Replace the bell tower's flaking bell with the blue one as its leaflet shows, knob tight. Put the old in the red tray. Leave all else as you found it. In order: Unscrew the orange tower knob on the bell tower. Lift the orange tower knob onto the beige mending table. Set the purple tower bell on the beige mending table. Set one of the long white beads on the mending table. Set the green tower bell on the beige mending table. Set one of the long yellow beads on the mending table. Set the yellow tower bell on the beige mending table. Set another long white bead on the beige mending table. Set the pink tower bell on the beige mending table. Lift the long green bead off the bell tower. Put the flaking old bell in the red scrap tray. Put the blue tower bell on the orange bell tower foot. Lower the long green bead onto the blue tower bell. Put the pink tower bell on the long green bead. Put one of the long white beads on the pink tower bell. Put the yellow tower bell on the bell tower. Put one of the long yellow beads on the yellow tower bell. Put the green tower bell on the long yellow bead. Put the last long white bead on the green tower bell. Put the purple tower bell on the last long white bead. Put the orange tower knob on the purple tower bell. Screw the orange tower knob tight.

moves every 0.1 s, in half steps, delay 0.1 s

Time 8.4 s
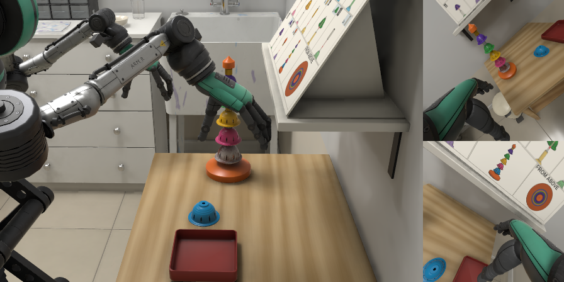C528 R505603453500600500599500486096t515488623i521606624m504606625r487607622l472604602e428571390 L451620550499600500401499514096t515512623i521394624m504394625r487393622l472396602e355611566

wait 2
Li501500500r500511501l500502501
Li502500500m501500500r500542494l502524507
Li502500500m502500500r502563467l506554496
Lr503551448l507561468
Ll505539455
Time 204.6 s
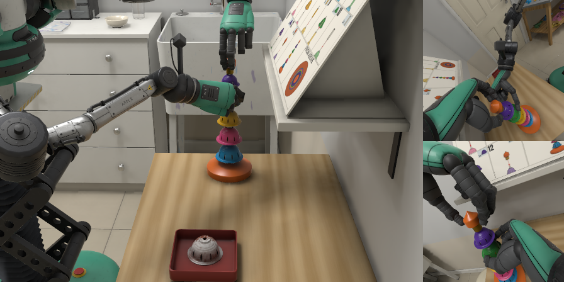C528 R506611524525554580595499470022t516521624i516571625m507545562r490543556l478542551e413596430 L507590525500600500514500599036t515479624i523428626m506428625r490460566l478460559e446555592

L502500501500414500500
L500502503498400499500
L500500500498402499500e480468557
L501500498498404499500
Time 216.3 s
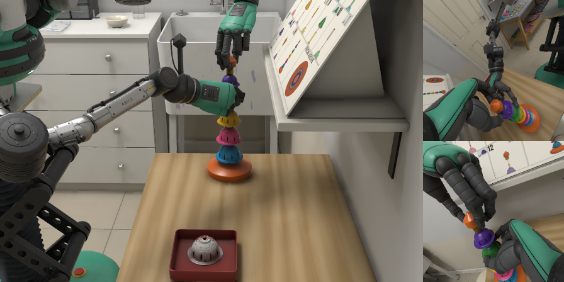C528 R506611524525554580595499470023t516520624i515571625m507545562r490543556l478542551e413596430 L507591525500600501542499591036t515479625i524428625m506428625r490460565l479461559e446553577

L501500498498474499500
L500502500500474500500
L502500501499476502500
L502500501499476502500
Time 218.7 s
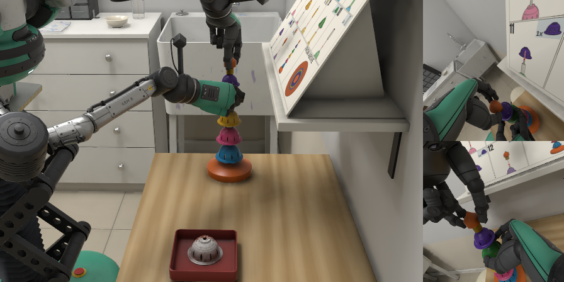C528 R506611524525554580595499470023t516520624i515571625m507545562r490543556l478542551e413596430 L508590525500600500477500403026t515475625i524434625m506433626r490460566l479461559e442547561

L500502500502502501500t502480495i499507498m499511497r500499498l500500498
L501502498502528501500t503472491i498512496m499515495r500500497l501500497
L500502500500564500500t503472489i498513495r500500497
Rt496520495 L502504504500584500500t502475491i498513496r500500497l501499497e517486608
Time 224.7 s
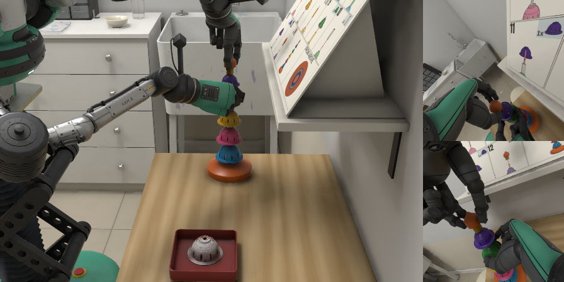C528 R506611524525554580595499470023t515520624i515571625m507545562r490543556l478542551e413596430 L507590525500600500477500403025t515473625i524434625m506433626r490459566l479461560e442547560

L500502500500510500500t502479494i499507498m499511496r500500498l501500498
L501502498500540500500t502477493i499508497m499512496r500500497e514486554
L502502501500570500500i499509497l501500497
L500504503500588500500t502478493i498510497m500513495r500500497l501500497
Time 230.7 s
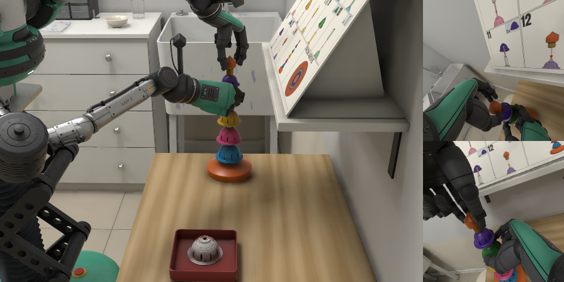C528 R506611524525554580595499470021t516522624i516571625m507545562r490543556l478542551e413596430 L508591525501600499442500418031t515476625i523430625m506430625r490459566l479461559e444541575

L498502499502456501500t501500500i500504500m500505500
L497500500500480500500i500504500m500501499
L500500500500494500500i500504500m500500499
Lt501487497i499505499m499507498
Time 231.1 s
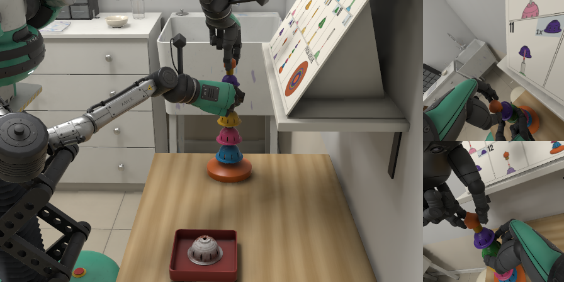C528 R506611524525554580595499470021t516522624i516571625m507545562r490543556l478542551e413596430 L507591525500600500477500403026t515475625i524434625m507433626r490459566l479461559e442545561

Lt502472490i498511496m499514495r500500497l500500498
L501502498500526500500t503467487i498514494m499516493e508486536
L500504500500562500500t503469488r500500497l501500497
L500504503500586500500t503469488i498516495m500517493r500500497
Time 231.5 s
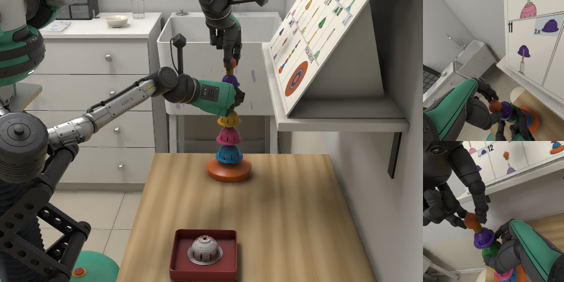C528 R506611524525554580595499470021t516522624i516571625m507545562r490543556l478542551e413596430 L507591525500600500470500405021t515471624i523435625m506434625r490459564l479461558e442544563

L503504503502598501500l501499498e506478609
L503504503502606501500t503465485i498517494m500518492r500500497l500500498
L503506503502610501500t504460481i497519493m499520491r500500497l500500498e492492610
L503506503500610500500t504458479i497520492m499521490l500500498
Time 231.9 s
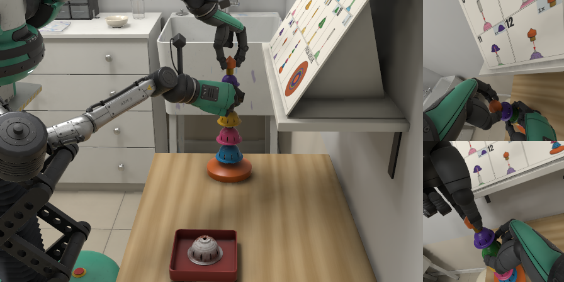C528 R506611524525554580595499470021t516522624i516571625m507545562r490543556l478542551e413596430 L507591525500600500415500448021t516471624i524436625m506435625r490460561l479460555e444540587

L503506503499610502500r500499497l500499498
L505506504500608503500l500499498
L504506501500602500500e488528553
L504506501500598500500
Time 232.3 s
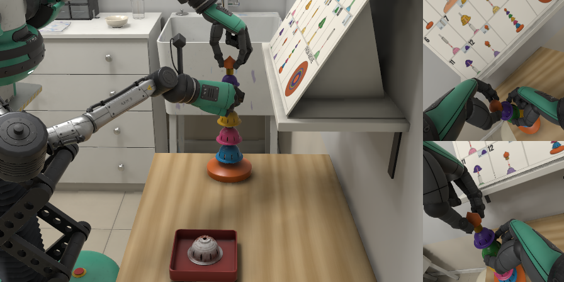C528 R506611524525554580595499470021t516522624i516571625m507545562r490543556l478542551e413596430 L507591525499600500404499528020t516471624i525437625m508435625r490459558l479460552e441543606

L504504501500596500500r499499499l500499499
L504504501499596502500
L504504501499598502500
L504504501500602500500
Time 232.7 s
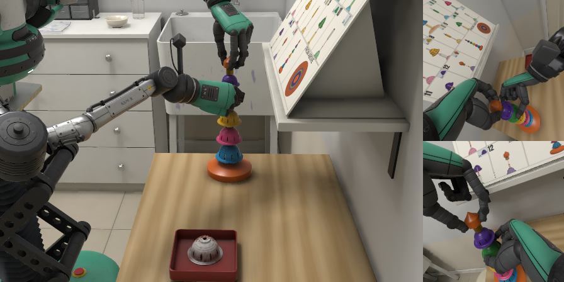C528 R506611524525554580595499470021t516522624i516571625m507545562r490543556l478542551e413596430 L507591525500600501447499585020t516471624i525437625m508435625r490458556l478459551e441551609

L504504498499596502500
L504502498499580502500
L504502498500568500500
L503502500500560500500
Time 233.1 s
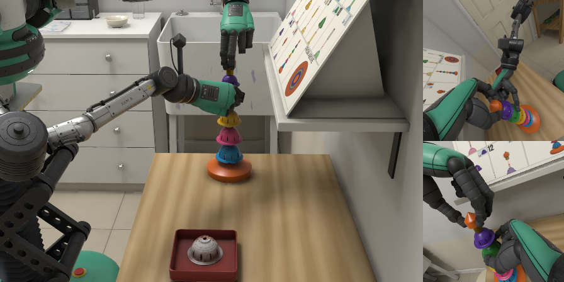C528 R506611524525554580595499470021t516522624i516571625m507545562r490543556l478542551e413596430 L507591525500600500513500599020t516471624i525437625m508435625r490458556l478459551e446555594

L501502498502536501500
L501502498502512501500
hold
hold
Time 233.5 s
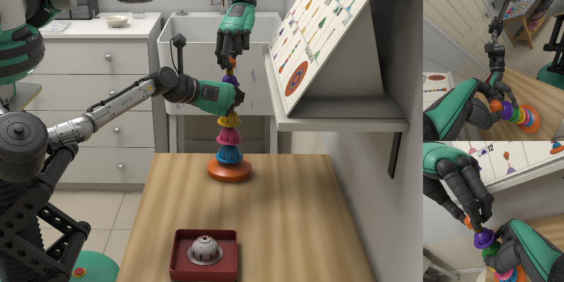C528 R506611524525554580595499470021t516522624i516571625m507545562r490543556l478542551e413596430 L507591525500600500540500592020t516471624i525437625m508435625r490458556l478459551e446553580

Lt502469487i497514495m497516493r500499499
Lt500491498i499504499m499505499r500499500
L503500500t500501500i500499500m501500500r500501500
Lt500501500i500499500m501499500r500501500
Lt500501500i500498500m501498500
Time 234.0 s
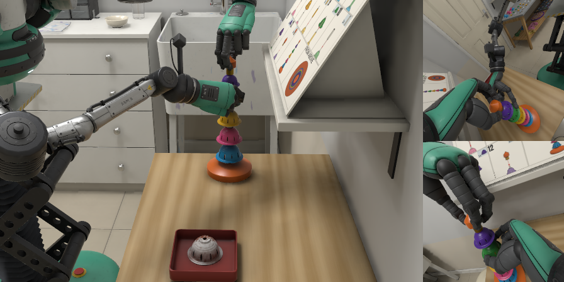C528 R506611524525554580595499470021t516522624i516571625m507545562r490543556l478542551e413596430 L507591525500600500540500592023t516473625i525436625m508434626r490458556l478459551e446553579

Lt500501500i500498500m500498500
Lt499506500i500494500m500494500r500500502l500501501
Lt499507499i499492500m499493499r500499504l500501503
Lt499504500i499495500m498496500r500501504
Lt499501500l501501505
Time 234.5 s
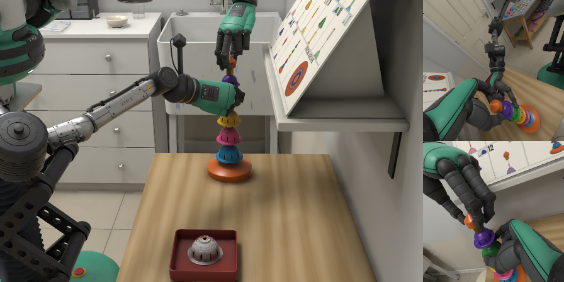C528 R506611524525554580595499470021t516522624i516571625m507545562r490543556l478542551e413596430 L507591525500600500540500592035t516479624i525429625m508428625r490458558l478459552e446553579

Lt499499500i499501500m499501500r500503504
Ll500500503
Lr500500502l500500502
Lr500500502l500500502
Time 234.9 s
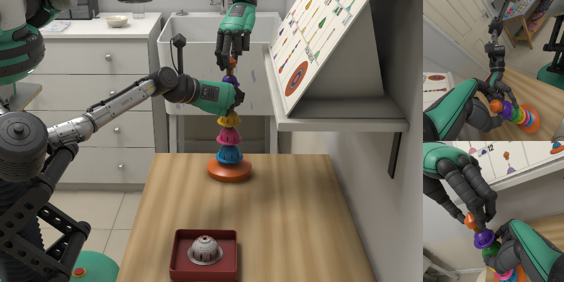C528 R506611524525554580595499470021t516522624i516571625m507545562r490543556l478542551e413596430 L507591525500600500540500592037t515479624i524428625m507427625r490461563l478460557e446553579

L501500498500494500500
L503500500500470500500r500500502e500506561
L502500501500446500500r500499501
L500500503497436500500r500499501
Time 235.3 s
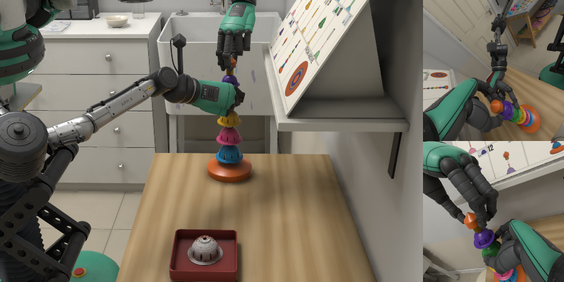C528 R506611524525554580595499470021t516522624i516571625m507545562r490543556l478542551e413596430 L508591525500600501531499595037t515479624i524428625m507427625r490461565l478460559e446553585

L502500501497424500500l501501501
L500502500497408500500e478484587
L500500500498400499500
Rt501543482 L500500500498402499500
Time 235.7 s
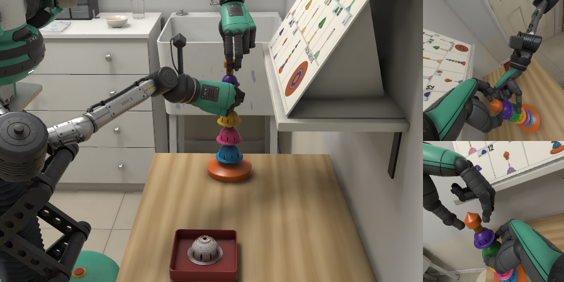C528 R506611524525554580595499470021t516522624i516571625m507545562r490543556l478542551e413596430 L508591525500600501473499596037t515479624i524428625m506427625r490460566l479461560e443553604

L501502498497404500500
L501500498497404500500e494454498
L501500498500404500500
L501500498501398498500
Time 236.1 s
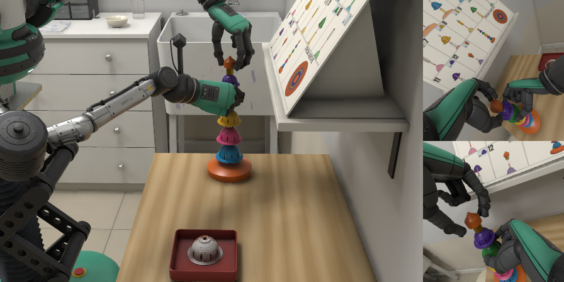C528 R506611524525554580595499470021t516522624i516571625m507545562r490543556l478542551e413596430 L507591525499600499416500554037t515479624i524428625m506427625r490460566l479461560e440544610

L503498500501392498500e512468431
L503500500500390500500
L503498500500390500500e514488398
L501500498502390501500
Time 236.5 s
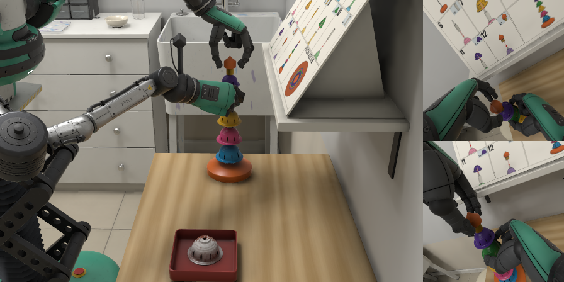C528 R506611524525554580595499470021t516522624i516571625m507545562r490543556l478542551e413596430 L507591525500600499402500478037t515479624i524428625m506427625r490460566l479461560e443538596

L500498497502392501500t500498500i500502500m500502500
L498498496502400501500t500496500i500504500m500504500
L500500497502410501500t500496500i500504500m500504500
L498502499502430501500t500496500i500504500m500504500
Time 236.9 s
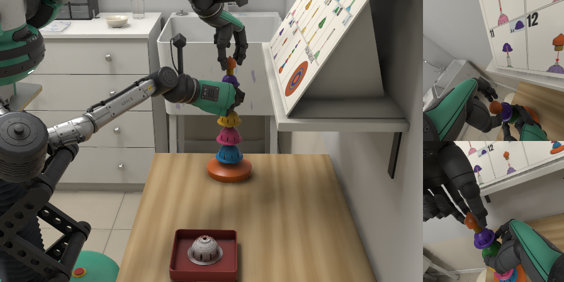C528 R506611524525554580595500470021t516522624i516571625m507545562r490543556l478542551e413596430 L508591525501600499448499415033t515477624i524430625m506429625r490460566l479461560e444541573

L497502500502466501500t500496500i500504500m500504500
Li500504500m500504500
L500500500t500496500i500499500m500499500
L501500498500500500500t501486497i499505499m499506498r500500499l500500499
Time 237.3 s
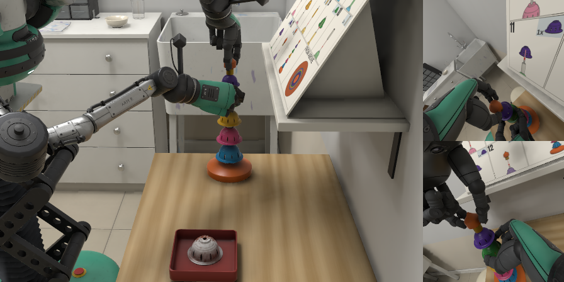C528 R506611524525554580595500470021t516522624i516571625m507545562r490543556l478542551e413596430 L507591525500600500477500403025t515474624i524434625m507433625r490460566l479461560e441544561

Lt503471489i498514495m499514494r500500497l500500497
L502502501500516500500t505459480i497522492m499521490l501500497
L502502501500548500500r500500497
L502502504500568500500t504461480i497522491m499522490r500500497l501499497
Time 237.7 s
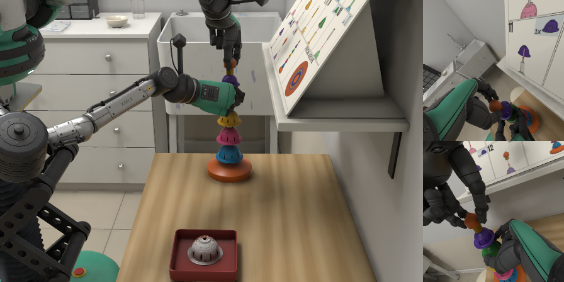C528 R506611524525554580595500470021t516522624i516571625m507545562r490543556l478542551e413596430 L507591525500600500472500404021t516470624i524435625m506434625r490460564l479461558e442544562

L502504504500550500500t504461480e508484560
Lr500500497l500500498
Li496521492m501520491r500500497l500500498
hold
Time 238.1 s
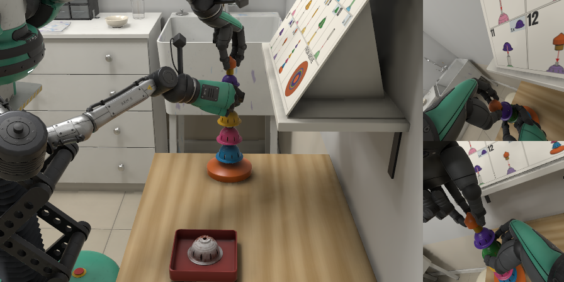C528 R506611524525554580595499470021t516522624i516571625m507545562r490543556l478542551e413596430 L507591525501600500442500418019t517470624i525436625m503435624r490460560l479460555e444541574

L502504504502504501500t502463482i496520493m502519492r500499498l500499498
L502504504502540501500t501466484i497518493m502518492l500499498
L503504505502580501500t500468486i498517494m502516493r500499499e502484584
L503506505499598502500t499470487m501516493r499499499l500499499
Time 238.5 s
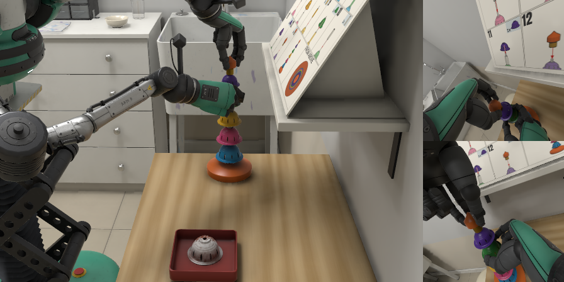C528 R506611524525554580595500470021t516522624i516571625m507545562r490543556l478542551e413596430 L507591525500600500433501426020t517470624i523436625m505434625r490460558l479460552e444540578

L503506505499598502500t499471488i498515495m500515494
L503504503500566500500i497514495m500514494r500499499l500499499
L503504503501526498500t499472489i497513496r500499499
Lr500498499
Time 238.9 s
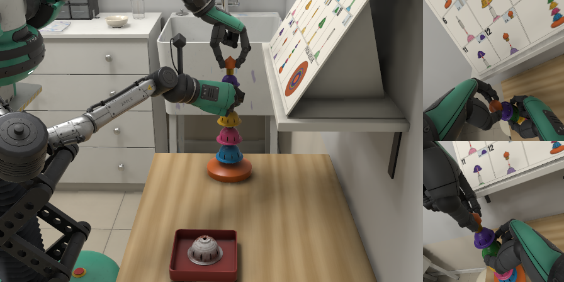C528 R506611524525554580595499470021t516522624i515571625m507545562r490543556l478542551e413596430 L507591525500600500402500481020t517471624i524436625m505435625r490459557l478459551e443540596

hold
L505504504499504502500t498473490m500513495
L505506504500540503500e494504532
L506506502502580501500i498513496
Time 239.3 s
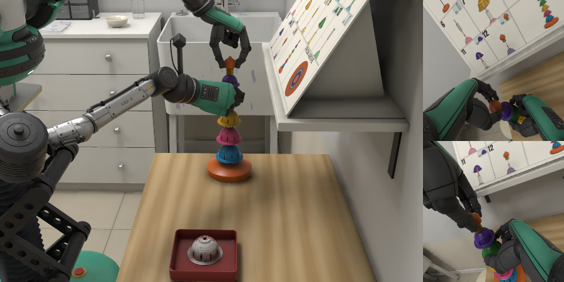C528 R506611524525554580595499470021t516522624i515571625m507545562r490543556l478542551e413596430 L507591525501600500401500484021t517471624i524436625m506435625r490457556l478458551e443540598

L503506503500598500500i498512496
L505506504500598500500e491530547
L506506502500566500500
L506504502498526499500
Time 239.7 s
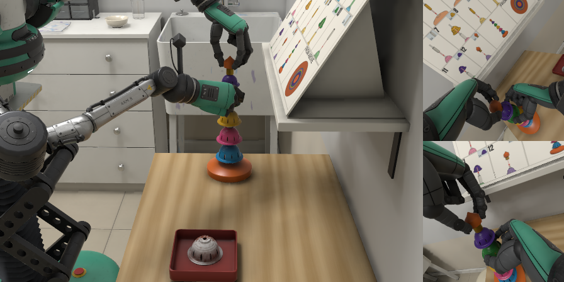C528 R506611524525554580595499470021t516522624i515571625m507545562r490543556l478542551e413596430 L507591525500600500412500548021t516472624i524437625m506435625r490457556l478458551e441544609

hold
L504504501500502500500
hold
L506504502500504500500
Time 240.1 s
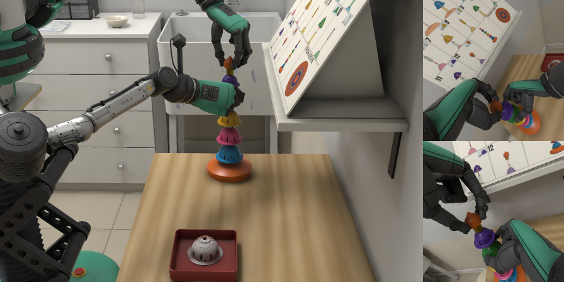C528 R506611524525554580595499470021t516522624i515571625m507545562r490543556l478542551e413596430 L507591525500600500418500558021t516472624i524436625m506435625r490457556l478458551e440545610

L504506501502532501500
L504506501502570501500
L506504502500592500500t497473490
L504504501500598500500
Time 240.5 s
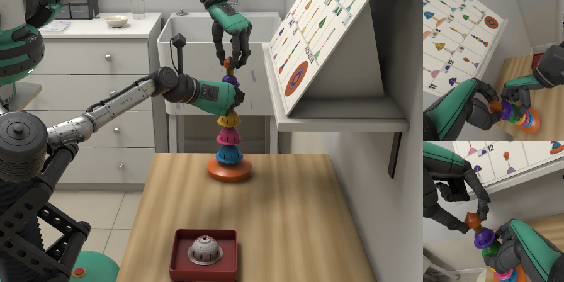C528 R506611524525554580595499470021t516522624i515571625m507545562r490543556l478542551e413596430 L507591525500600501435499576021t516472624i524437625m506435625r490457556l478458551e441549610

L506504500499578502500
L504504498499538502500
hold
hold
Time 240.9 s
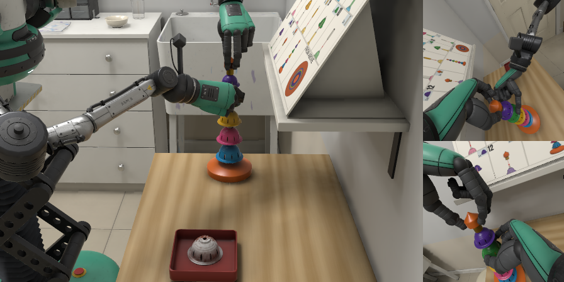C528 R506611524525554580595499470021t516522624i515571625m507545562r490543556l478542551e413596430 L507591525500600500482500598021t516472624i524436625m506435625r490457556l478458551e444555603

L504504498500502500500
hold
hold
L506504500500540500500
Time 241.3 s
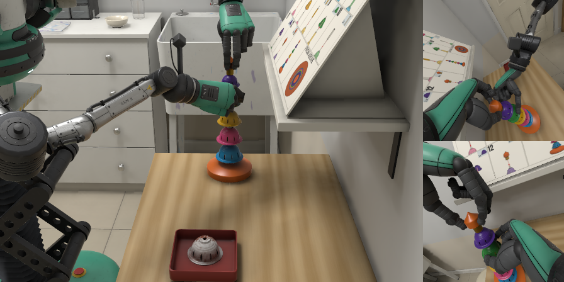C528 R506611524525554580595499470021t516522624i515571625m507545562r490543556l478542551e413596430 L507591525500600500483500599021t516472624i524436625m506435625r490457556l478458551e444555603

L506504500500576500500
L504504498499560502500
L503504497500524500500
L503504497500506500500
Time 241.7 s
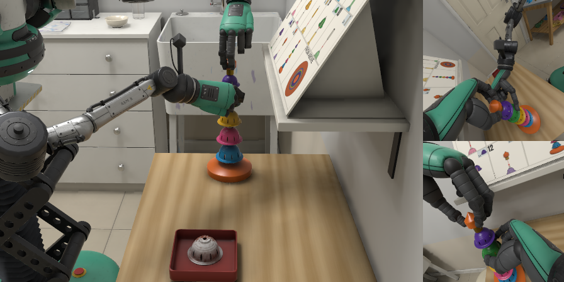C528 R506611524525554580595499470021t516522624i515571625m507545562r490543556l478542551e413596430 L507591525500600499519501598021t516472624i524436625m506435625r490457556l478458551e446555592

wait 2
Lt496478492i498510497m500510496
L504502498t498491498i499504499m500504499
Lt500501500i500499500m500499500
Lt500501500i500499500m500499500
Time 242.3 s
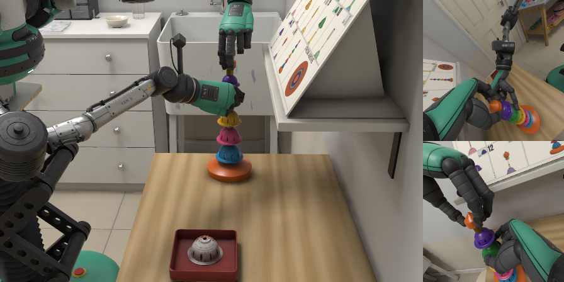C528 R506611524526554580595499470021t516522624i515571625m507545562r490543556l478542551e413596430 L507591526500600500521500598022t516472624i524436625m506435625r490457556l478458551e446555590

L504502498t499501500i500498500m500498500
Lt499501500i500498500m500498500
Lt499504500i500495500m500495500r500500501l500500501
Lt499506500i500494500m500495500r500502504l500501504
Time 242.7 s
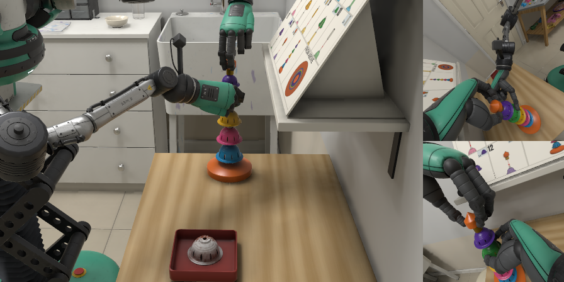C528 R506611524525554580595500470021t516522624i515571625m507545562r490543556l478542551e413596430 L507591525500600500521500598027t516475624i524433625m506433625r490457556l478458551e446555590

Lt499504500r500501503l501503504
Lr500502506l500501504
Lt499500500r500500504
Lr500500504l500500502
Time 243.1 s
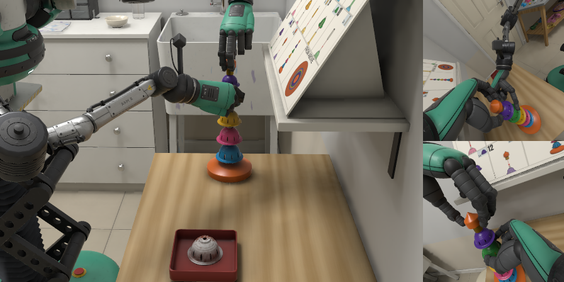C528 R506611524525554580595500470021t516522624i515571625m507545562r490543556l478542551e413596430 L507591525500600499521501598037t516480624i524428625m506428625r490459560l478461555e446555590

Lt500499500i499500500r500500502
Lr500500502l501500502
L500500500500496500500e501492508
L502500501500462500500r500500502l500500502
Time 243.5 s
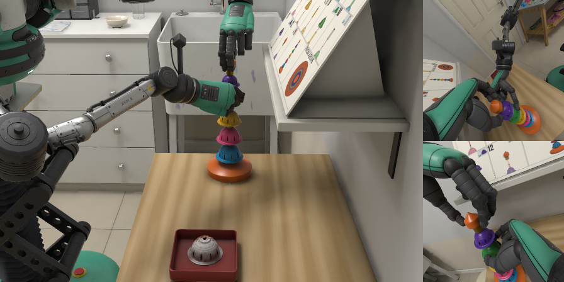C528 R506611524525554580595500470021t516522624i515571625m507545562r490543556l478542551e413596430 L507591525500600499521501598036t515479624i523427625m506428625r490459564l478460557e446555590

L503498503500424500500r500501501
L500500503500406500500r500501501
L500500500498402499500e478468568
L500500497498402499500l501500501
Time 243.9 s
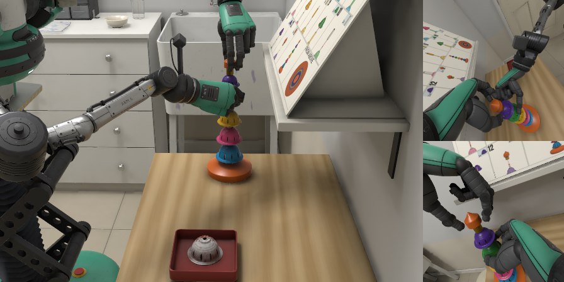C528 R506611524525554580595499470021t516522624i515571625m507545562r490543556l478542551e413596430 L507591526500600501466499594036t515479624i523428625m506428625r490460566l478460559e443553604

L501500498497406500500
L501502498497406500500
L501500498498404499500e501454474
L501500498500400500500
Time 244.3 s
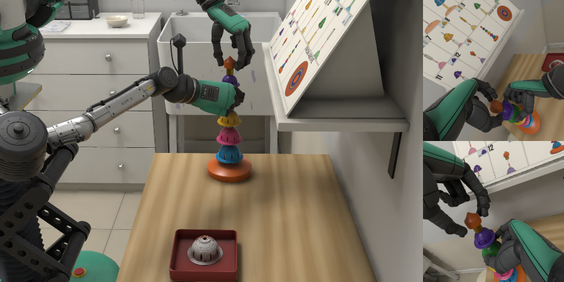C528 R506611524525554580595500470021t516522624i515571625m507545562r490543556l478542551e413596430 L507591525500600500412500548036t515479624i523428625m506428625r490460566l479460560e440545610

L503498500500398500500
L503500500500396500500
Re500502500 L503500500500396500500e513484406
L501500498502396501500
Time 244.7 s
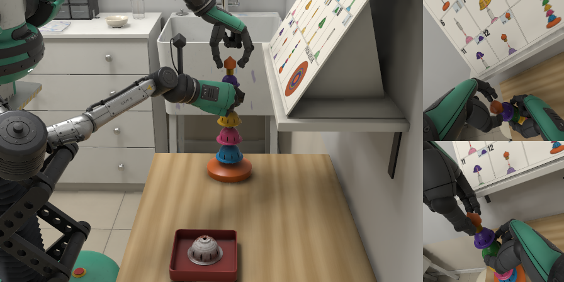C528 R506611524525554580595500470021t516522624i515571625m507545562r490543556l478542551e413596430 L508591525500600499404500474036t515479624i523428625m506428625r490460566l479460560e442538597

L500500497502396501500
L498500496502400501500t500495500i500504500m501505500
L497500497502410501500
L498500499502420501500t500495500i500504500m500505500
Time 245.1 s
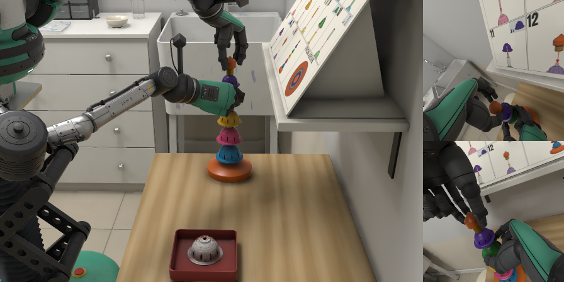C528 R506611524525554580595500470021t516522624i515571625m507545562r490543556l478542551e413596430 L508591525501600499448500415032t515477624i523429625m506430625r490460566l479460560e444540575

L498502499500448503500t500495500i500504500m500505500
L498502499500480503500i500504500m500505500
L500502500500496500500t499500500i500504500m500501500
Lt500497499i500501500m500503499
